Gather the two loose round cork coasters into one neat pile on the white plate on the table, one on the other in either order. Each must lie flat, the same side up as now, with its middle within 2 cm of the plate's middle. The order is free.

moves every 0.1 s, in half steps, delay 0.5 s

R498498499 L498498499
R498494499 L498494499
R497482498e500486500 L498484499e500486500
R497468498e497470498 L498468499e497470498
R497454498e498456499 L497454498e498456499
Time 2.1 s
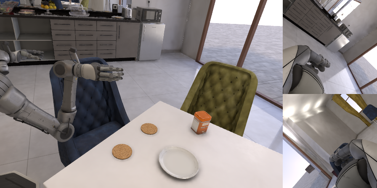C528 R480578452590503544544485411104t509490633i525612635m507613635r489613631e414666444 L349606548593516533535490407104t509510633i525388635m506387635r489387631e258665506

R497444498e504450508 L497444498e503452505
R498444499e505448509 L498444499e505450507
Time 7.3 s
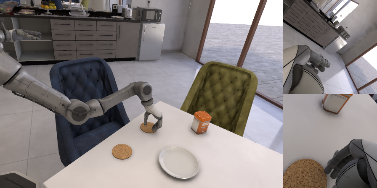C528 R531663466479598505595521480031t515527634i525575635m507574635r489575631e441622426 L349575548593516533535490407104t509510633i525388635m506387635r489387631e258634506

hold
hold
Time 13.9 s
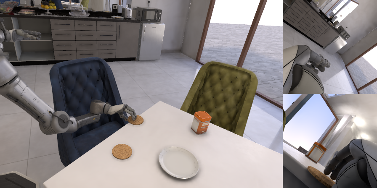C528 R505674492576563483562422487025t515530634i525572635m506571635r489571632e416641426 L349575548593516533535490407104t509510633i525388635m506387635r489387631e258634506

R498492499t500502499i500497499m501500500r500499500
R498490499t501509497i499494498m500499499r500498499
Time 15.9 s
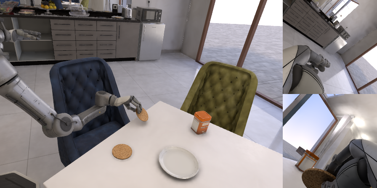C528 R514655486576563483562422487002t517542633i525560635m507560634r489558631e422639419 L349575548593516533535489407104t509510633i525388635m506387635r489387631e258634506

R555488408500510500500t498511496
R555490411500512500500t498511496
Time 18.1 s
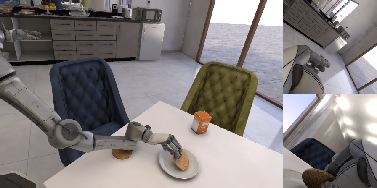C528 R561662412568564465557423471002t517542633i525560635m507560634r489558631e440626393 L349575548593516533535490407104t509510633i525388635m506387635r489387631e258634506

R498510499507500513500t500500499i500501500m500501500r500501500
R500510497509500515500t500499500i500502500m500502500r500502500
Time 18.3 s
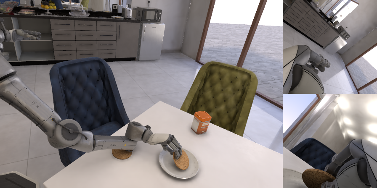C528 R561662412568564465557423471002t517542633i525560635m507560634r489558631e440626393 L349575548593516533535490407104t509510633i525388635m506387635r489387631e258634506

R494504501509500517500t499495500i500507499m500507500r500507500e501498496
R485498506511500519500t498490501i500512499m500512501r500510500
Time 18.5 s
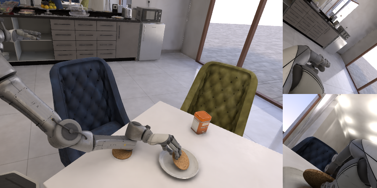C528 R560663413567566466559425470004t517540633i525561636m507560634r489559631e439627393 L349575548593516533535490407104t509510633i525388635m506387635r489387631e258634506

R476494511510500520500t498487501i500512499m500512501r500511500
R472496513510500520500t499492501i500506501m500506501r500509500
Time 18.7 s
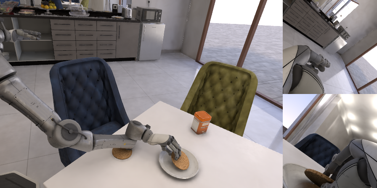C528 R560665413564570467562428468006t517539633i525562636m507561634r489559631e439627393 L349575548593516533535490407104t509510633i525388635m506387635r489387631e258634506

R474490510509500517500
R478484508509500517500i500499500
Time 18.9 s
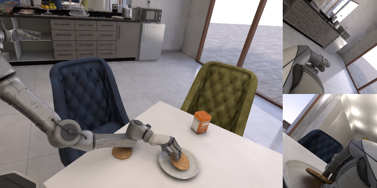C528 R560666413560574469566433466009t517538633i525564636m507563634r489561631e439627394 L349575548593516533535490407104t509510633i525388635m506387635r489387631e258634506

R482468506508500516500t500501500
R486452504508500516500i500499500
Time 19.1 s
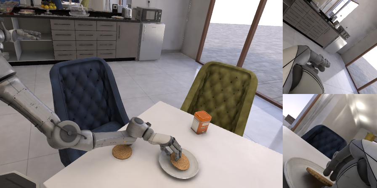C528 R558667414554579472570439463024t515531634i525572635m507571635r489568631e439627392 L349575547593516533535490407104t509510633i525388635m506387635r489387631e258634506

R490460503506500512500t500501500
R496478502
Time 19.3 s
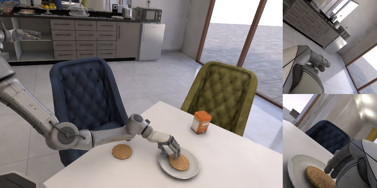C528 R555667416548584475575446462033t514526634i525576635m507575635r489574631e437628391 L349575548593516533535490407104t509510633i525388635m506387635r489387631e258634506

R497494500
hold
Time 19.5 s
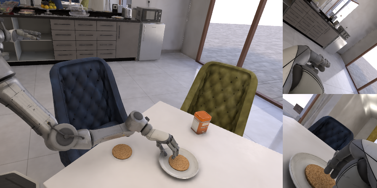C528 R554666416545587477577450460033t514526634i525575636m507575635r489575631e437629390 L349575548593516533535490407104t509510633i525388635m506387635r489387631e258634506

hold
hold
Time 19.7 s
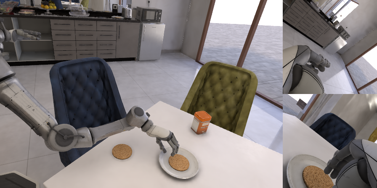C528 R552660417539590481580457459032t515526634i525574635m507575635r489575631e437629390 L349575548593516533535490407104t509510633i525388635m506387635r489387631e258634506

R474492500502498507500
R449488503506494515500
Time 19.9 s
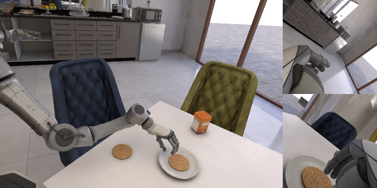C528 R552659418537591481581458459031t515527634i525574636m507575635r489575631e437628390 L349575547593516533535490407104t509510633i525388635m506387635r489387631e258634506

R425484505509490525500e474514465
R412484505511486531500e474514462
R405488507511486534500e472514468
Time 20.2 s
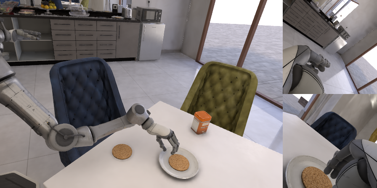C528 R552659418537591481581458459031t515527634i525574636m507575635r489575631e437628390 L349575548593516533535490407104t509510633i525388635m506387635r489387631e258634506

R403490507511486534500e471514475
R404494508513486536500e473514479
